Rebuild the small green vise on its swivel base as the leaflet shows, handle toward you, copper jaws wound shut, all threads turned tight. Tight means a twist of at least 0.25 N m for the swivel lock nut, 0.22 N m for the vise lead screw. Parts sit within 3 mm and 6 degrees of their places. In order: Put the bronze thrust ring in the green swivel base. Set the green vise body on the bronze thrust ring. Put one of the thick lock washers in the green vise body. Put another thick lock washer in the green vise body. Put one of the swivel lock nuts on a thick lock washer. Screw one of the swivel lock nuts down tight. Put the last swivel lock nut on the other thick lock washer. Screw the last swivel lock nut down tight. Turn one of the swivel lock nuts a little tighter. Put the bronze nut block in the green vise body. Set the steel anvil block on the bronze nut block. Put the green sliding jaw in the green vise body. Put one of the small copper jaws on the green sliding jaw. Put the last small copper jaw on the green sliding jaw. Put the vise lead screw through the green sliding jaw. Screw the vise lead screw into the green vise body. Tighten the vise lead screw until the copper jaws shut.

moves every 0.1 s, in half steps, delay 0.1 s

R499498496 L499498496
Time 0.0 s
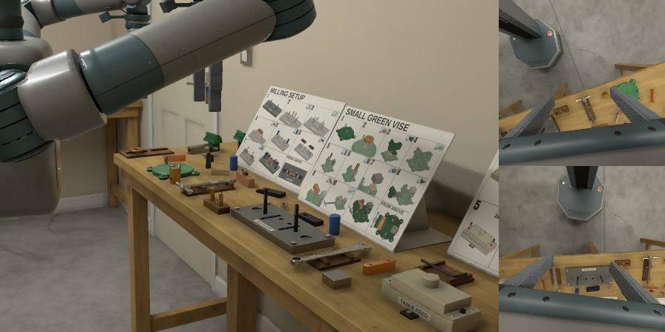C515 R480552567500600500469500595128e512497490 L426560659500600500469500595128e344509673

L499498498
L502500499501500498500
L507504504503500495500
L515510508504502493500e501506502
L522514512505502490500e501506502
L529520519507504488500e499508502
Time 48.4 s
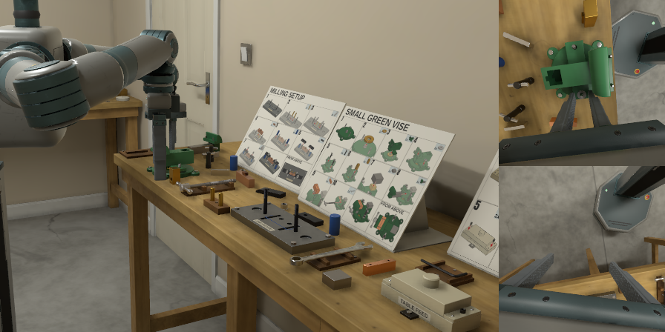C515 R453589571500600500482500598128e422537494 L433621737500600500414500449029e386550808

L482444574
L473482606
L471510626
L469526634
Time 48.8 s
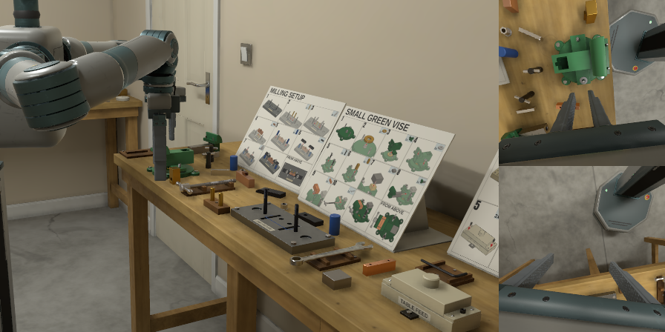C515 R453589571500600500482500598128e422537494 L431610746500600500414500449029e376545811

L468532637
L468532639
L468534637
L468534637
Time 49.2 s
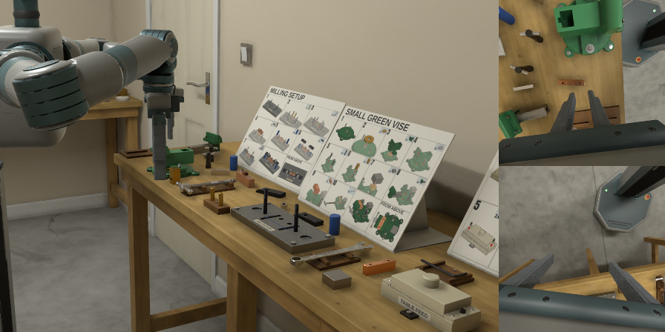C515 R453589571500600500482500598128e422537494 L427615767500600499414499450029e356544814

L468534637
L469532633
L472530623502500499515
L478532594
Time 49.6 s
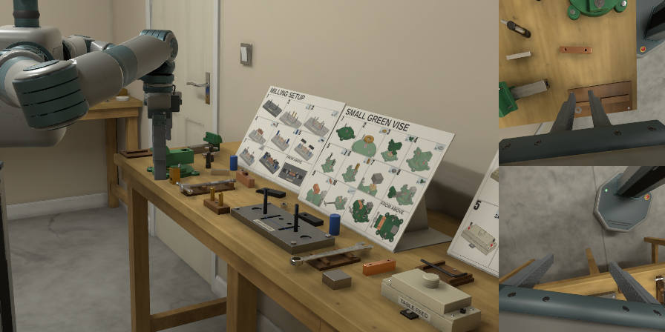C515 R453589571500600500482500598128e422537494 L422621789500600499414499450029e342542814

L483532563
L491524532
hold
L497502505
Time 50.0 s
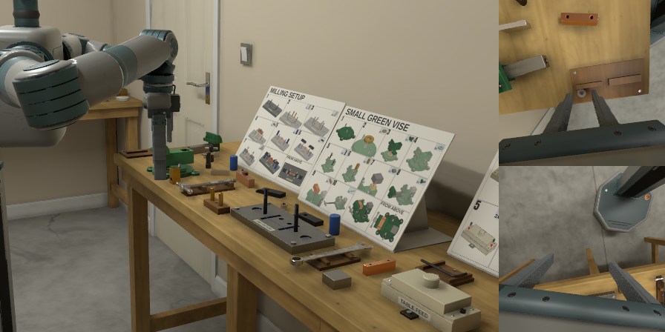C515 R453589571500600500482500598128e422537494 L420626801500600499414499450044e337541814

hold
hold
hold
L498508499500500500491
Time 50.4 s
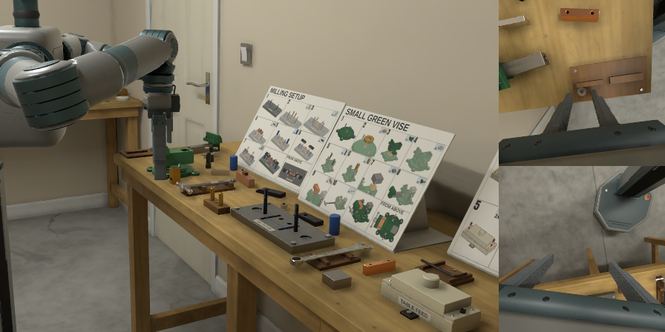C515 R453589571500600500482500598128e422537494 L420626802500600500414500450044e337541814

L498518499
L498526499
L498526499
L498518499
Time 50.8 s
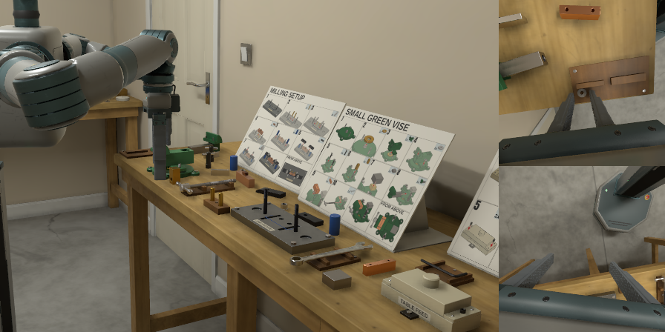C515 R453589571500600500482500598128e422537494 L419629802500600500414500450035e338542814

hold
hold
L499500498502500499482
hold
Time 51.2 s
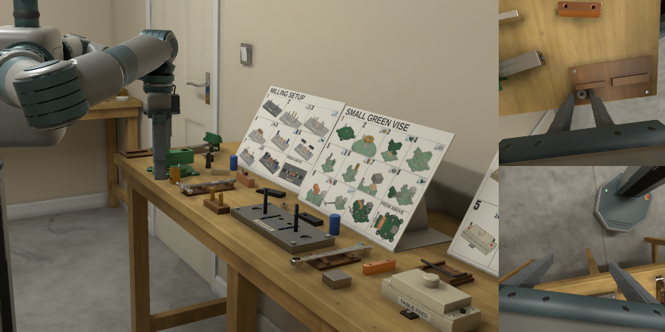C515 R453589571500600500482500598128e422537494 L419631802500600500414500450034e338542814

hold
L498498499
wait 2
L498480499
L498460499
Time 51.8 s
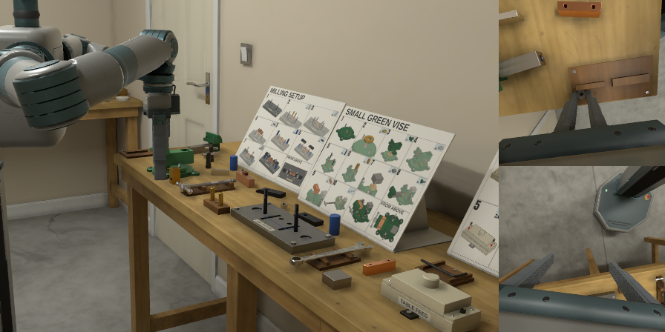C515 R453589571500600500482500598128e422537494 L419631802500600500414500450021e338542814

L499426498
L499398496
L502378487
L508372471500504500500
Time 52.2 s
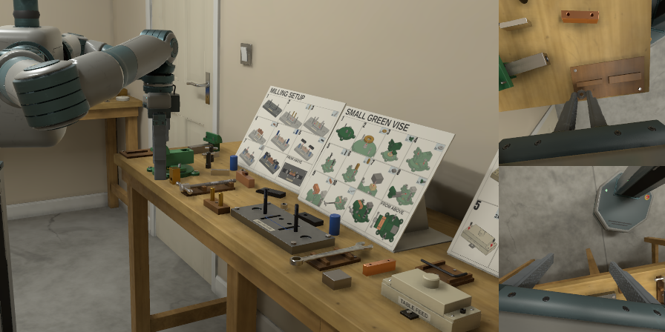C515 R453589571500600500482500598128e422537494 L419622802500600500414500449021e336541814

L516386443498522501500
L525406417498544501500
L533436392500562500500
L539460378501570502500
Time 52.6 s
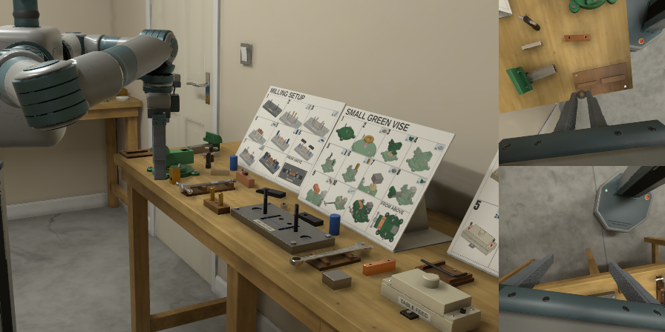C515 R453589571500600500482500598128e422537494 L422604795501600500409501458021e338540814

L540480369500572500500
L541490365498572501500e615500501
L542496362498570501500e622496495
L542496362500570500500e632496488
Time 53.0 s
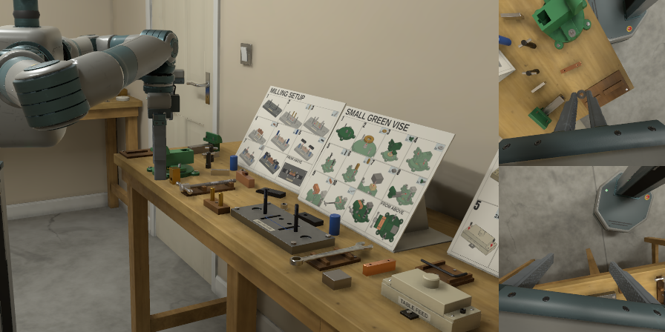C515 R453589571500600500482500598128e422536494 L428599775500600500400500495021e353542814

L542498362500570500500e637500482
L543498364500570500500
L541498365498570501500
L541498365498570501500
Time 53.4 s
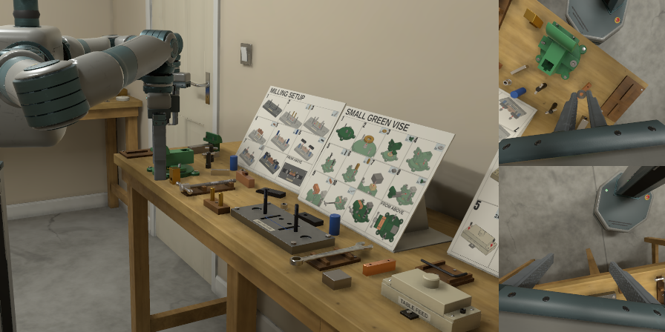C515 R453589571500600500482500598128e422536494 L435599753500600501406500533021e375541812

L540502363498572501500
L541508365498572499500e646508431
L539526372499572498500e631516434
L535548385499566498500
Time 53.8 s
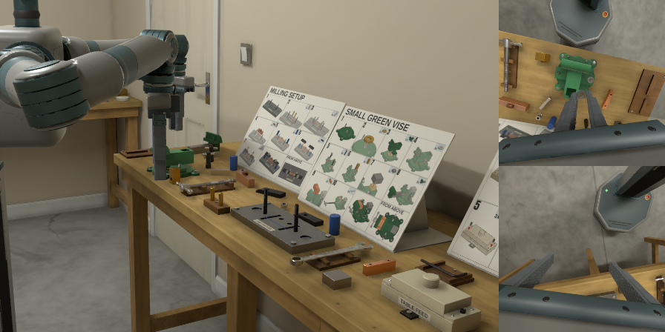C515 R453589571500600500482500598128e422537494 L442600732500600500426499567021e398543803

L526576411499548498500
L517594439
L509590466
L502572485
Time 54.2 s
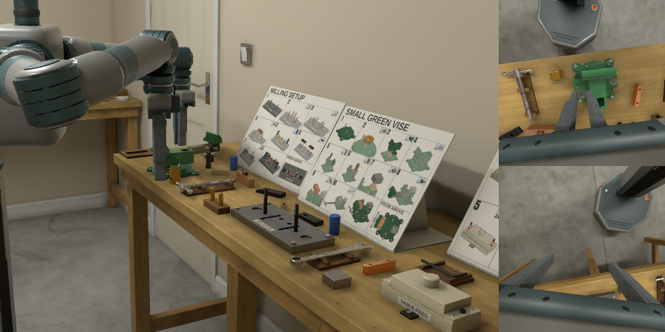C515 R453589571500600500482500598128e422536494 L447610716500600501449499586021e414548793

L498544494
hold
L498506501500500500500
hold
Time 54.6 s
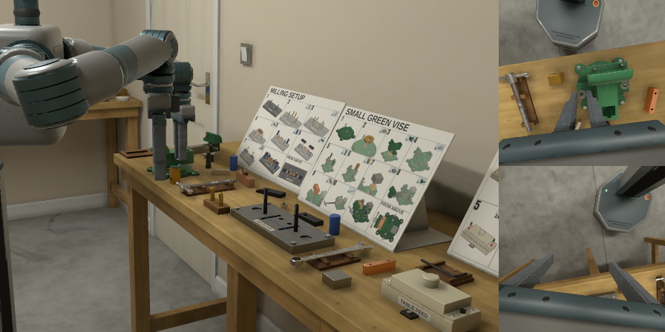C515 R453589571500600500482500598128e421536494 L448619714501600500450500587021e415554792

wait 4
L499498502
hold
hold
hold
L497500503
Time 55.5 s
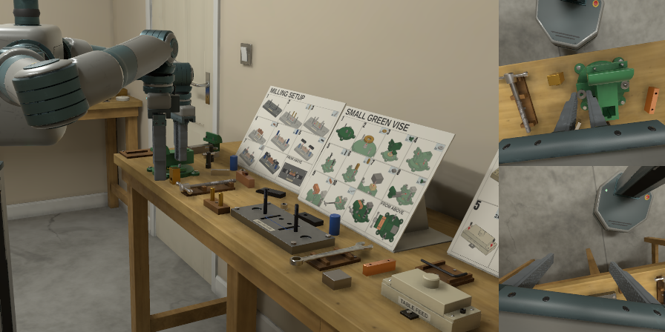C515 R453589571500600500482500598128e421536494 L448619714500600500450500587021e415554792

L499504502
L499508502
L499512502
L499514502
L499514502
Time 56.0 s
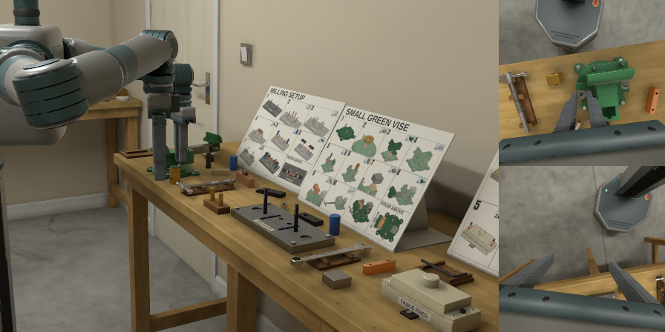C515 R453589571500600500482500598128e421536494 L448620714500600500450500587021e414555792

L499514502
L498514501
L498514501
L498516501
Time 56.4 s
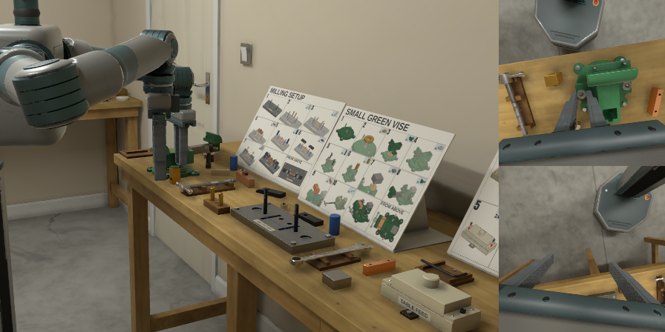C515 R453589571500600500482500598128e421536494 L448623714500600500450500587021e414557792

L498514501
L498510501
hold
hold
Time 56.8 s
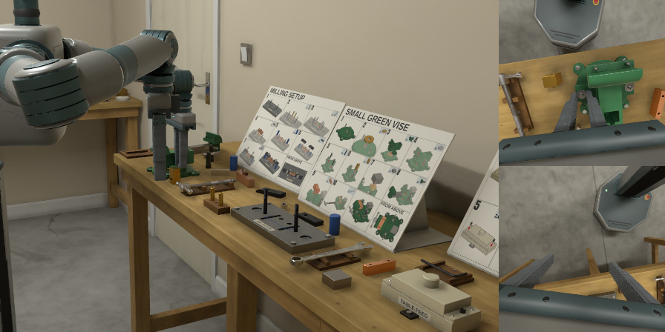C515 R453589571500600500482500598128e421536494 L448625714500600500450500587021e414558792

hold
L496498501500500500510
L496498501500500500508
hold
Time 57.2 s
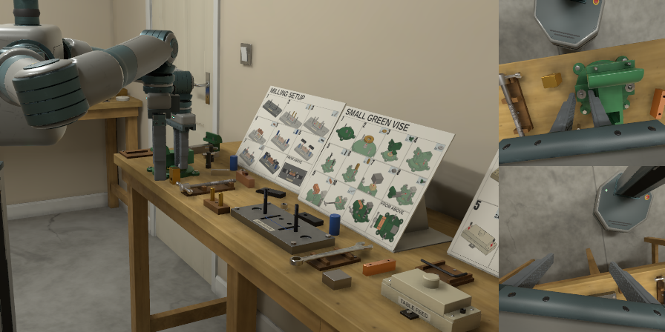C515 R453589571500600500482500598128e421536494 L448625714500600500450500587031e414558792

hold
L498496501
L498482501
L500460500
L501426502e509454503
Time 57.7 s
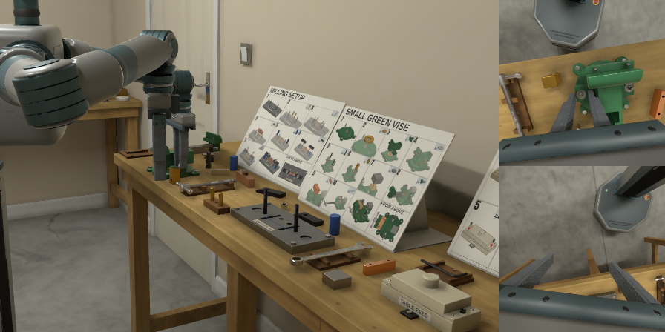C515 R453589571500600500482500598128e421536494 L448625714500600500450500587029e414558792

L499398504e508438506
L510382520e501426510
L523382541500504500500
L545410572500506500500
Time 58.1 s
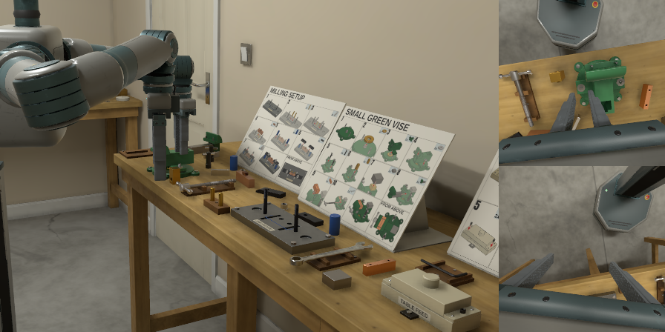C515 R453589571500600500482500598128e422536494 L448611715500600500450500587029e414549793

L560444597500510500500
L572480614500510500500
L575508618500512500517
L564542604500510500500
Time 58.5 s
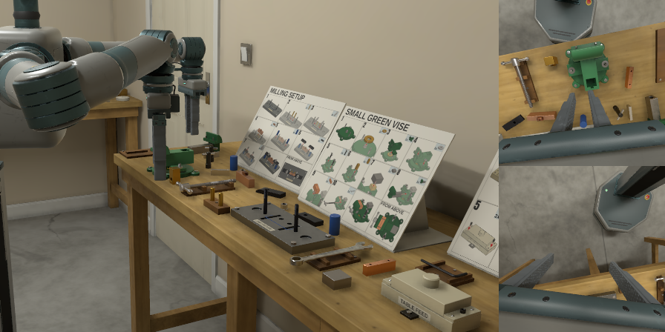C515 R453589571500600500482500598128e422537494 L457600728500600500454500589029e409543797

L552572583
L532580553
L515572529
L505548511
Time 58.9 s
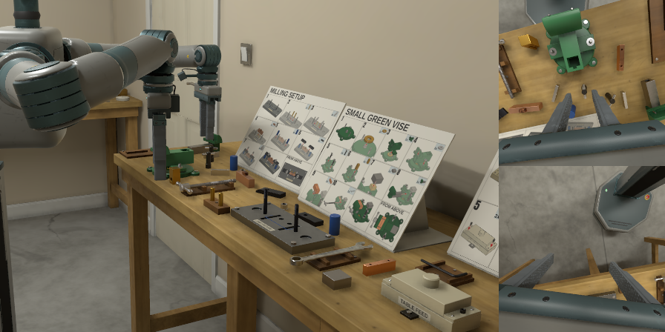C515 R453589571500600500482500598128e422537494 L467609742499600499458501591046e404547800

L499526504
hold
hold
hold
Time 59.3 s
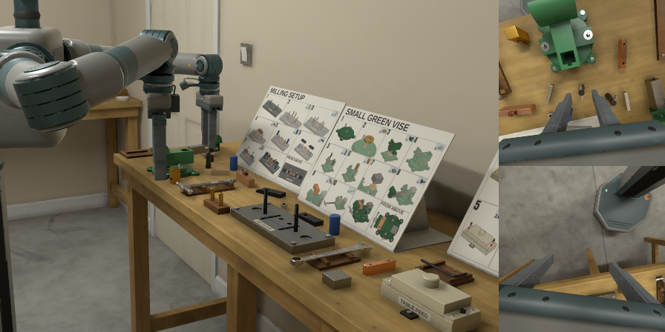C515 R453589571500600500482500598128e422537494 L467615744500600500458500591046e404550800

hold
hold
hold
L499498498
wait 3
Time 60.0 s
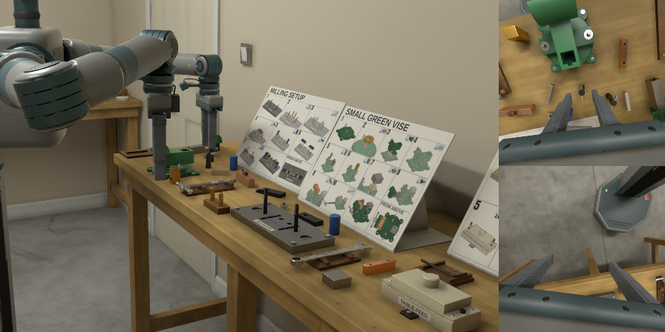C515 R453589571500600500482500598128e422537494 L468615743500600500458500591046e404550800

hold
L498512499500500500484e500502500
L496524499e501508498
L496538499e501512498
L496544501
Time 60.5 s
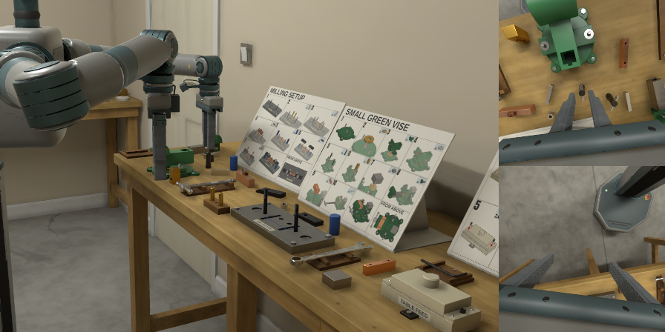C515 R453589571500600500482500598128e422537494 L468616743500600500458500591030e404551800

L498544501
L498536501
hold
L498510501
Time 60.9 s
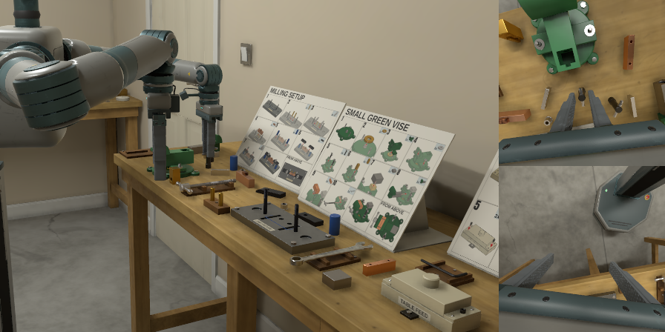C515 R453589571500600500482500598128e422537494 L467623743500600500458500591030e404553800

hold
L498500501500500500470
hold
hold
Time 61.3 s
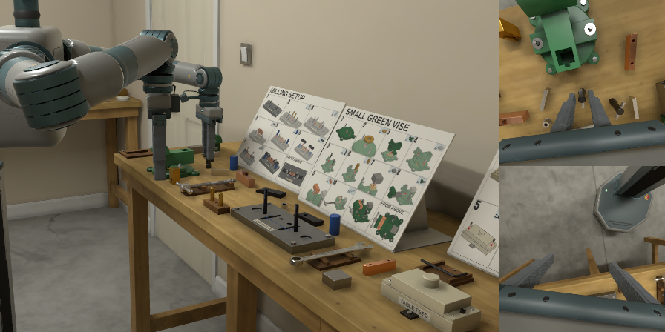C515 R453589571500600500482500598128e422537494 L467625743500600500458500591016e403554800

hold
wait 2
L498480501
L498456501
L498420501
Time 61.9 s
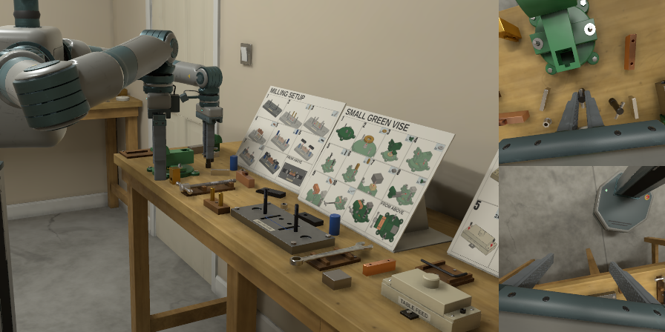C515 R453589571500600500482500598128e422537494 L467624743500600500458500591015e404554800

L496390499
L487372498
L475368495500498500500
L467388493500482500500
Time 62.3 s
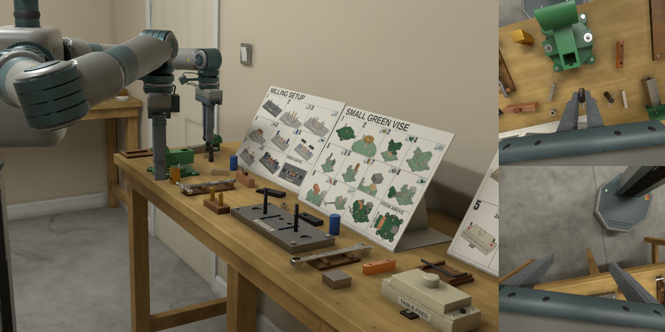C515 R453589571500600500482500598128e422537494 L467607743500600500458500591015e404548800

L458414494500464500500
L454442493501440502500e484470511
L452458493501424502500e482474510
L450470492500412500500e480480510
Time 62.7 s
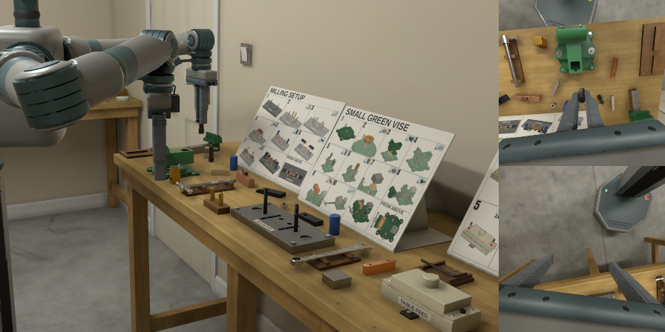C515 R453589571500600500482500598128e422536494 L461594742501600500439500580015e402541802

L445480489498406501500e474484512
L438486489498404501500
L434492488498404501500
L434500488498404501500
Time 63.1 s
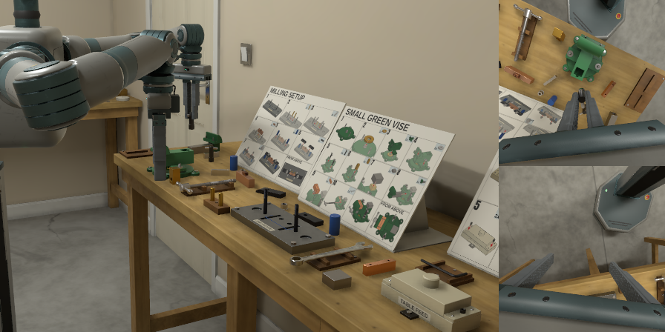C515 R453589571500600500482500598128e422537494 L452591741501600500408500540015e398538804

L436506490500404500500
L441512491498402501500
L445518491499404502500
L450526492499414502500
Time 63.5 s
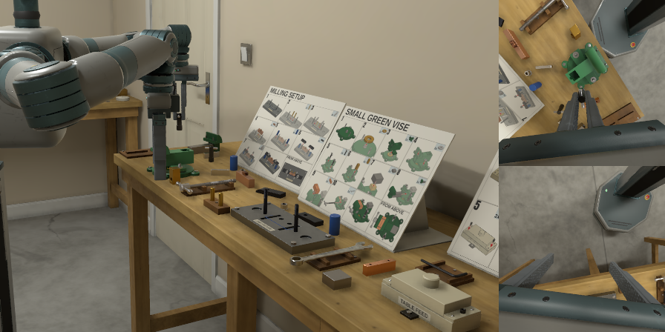C515 R453589571500600500482500598128e422537494 L442592739501600500401501488015e392538806

L453538491500428500500e479512508
L456562492500450500500e477520507
L462582492e478528509
L472584496e483534505
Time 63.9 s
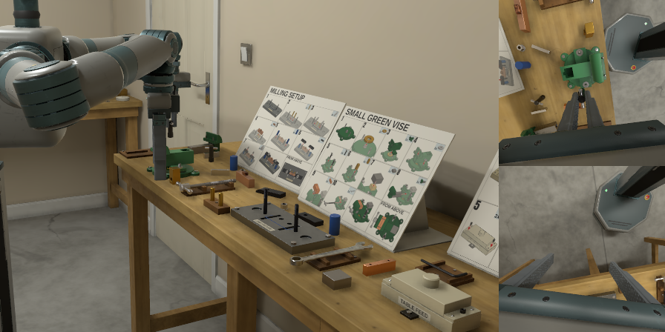C515 R453589571500600500482500598128e422537494 L435599738500600500412500452015e388540808

L482572497
L491544498
hold
hold
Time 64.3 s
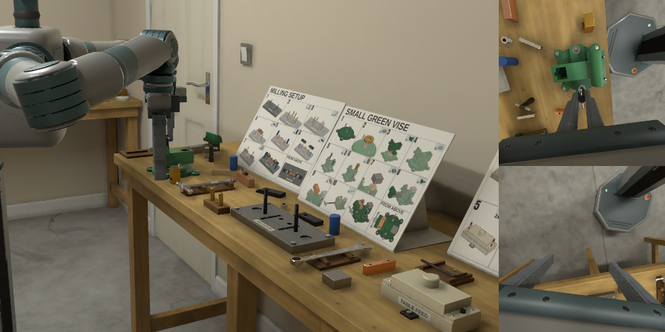C515 R453589571500600500482500598128e422537494 L433610737500600500414500450015e386545808

L498500501
hold
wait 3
L498502499
L498508499
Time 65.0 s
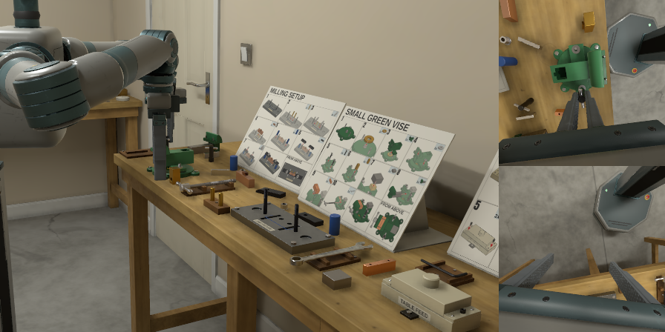C515 R453589571500600500482500598128e422537494 L433611738500600500414500450015e386545808

L498512499
L498514501
L498514501
L498514501
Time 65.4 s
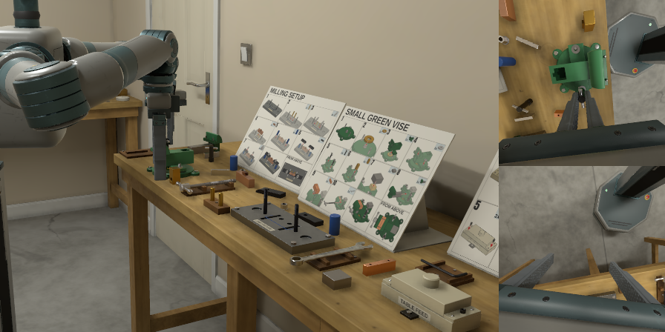C515 R453589571500600500482500598128e422537494 L433613737500600500414500450015e386546808

L498512501
L498508501
hold
L498500501
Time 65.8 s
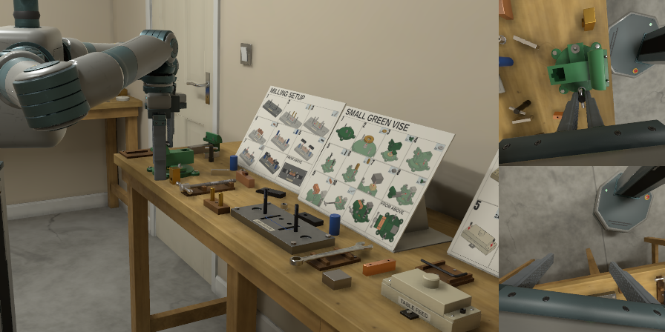C515 R453589571500600500482500598128e422537494 L433615737500600500414500450015e386547808

hold
hold
L498500501500500500527
hold
hold
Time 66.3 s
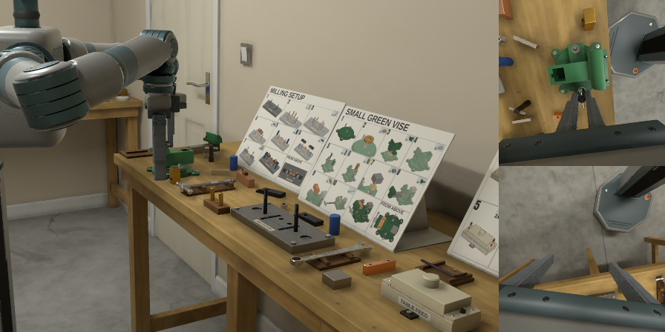C515 R453589571500600500482500598128e422537494 L433615737500600500414500450033e386547808

L498500501
L498498501
L498496499
L502494501
L512494507
L512496519
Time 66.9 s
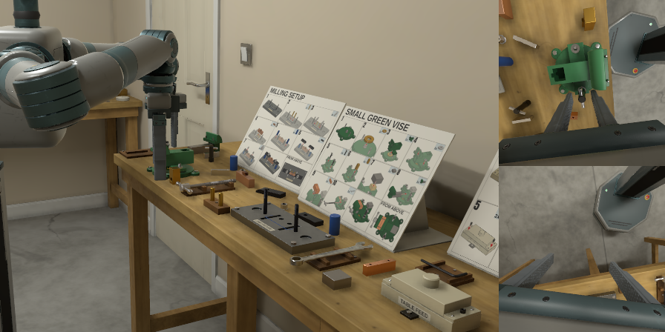C515 R453589571500600500482500598128e422537494 L433615737500600500414500450042e386547808

L498498534
L492498542
L501498539
L519498534
